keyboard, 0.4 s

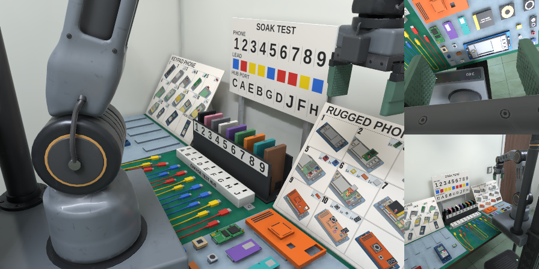R 251 142 482, 0 100 0, 39 0 -92, 94. Base. Camera 1307, 0 39 92, 100 0 0

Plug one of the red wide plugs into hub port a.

> w1 B 0 0 14.7
